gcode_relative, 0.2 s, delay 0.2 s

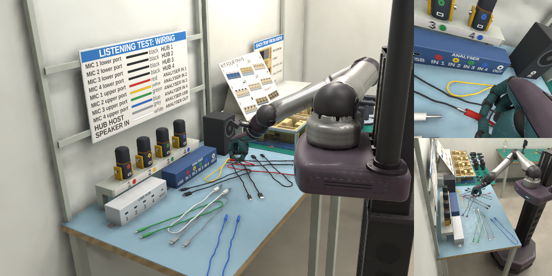R 397 -294 88, 15 16 -98, 71 -70 -1, 0, tips 16 38 106, 20 53 108, 6 44 65, -10 42 58, -22 41 53. Base. Camera 87 1109 729, 27 -90 -35, -96 -27 -4

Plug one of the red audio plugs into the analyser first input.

G91 G1 X15.4 Y9.3 Z-7.6 A0.1 B-0.6 C-11.8 S0.0
M100 (thumb) 0.5 1.1 -0.6
M100 (index) 0.3 -1.0 -0.5
M100 (middle) 0.0 0.0 1.2
M100 (ring) 0.1 0.0 0.9
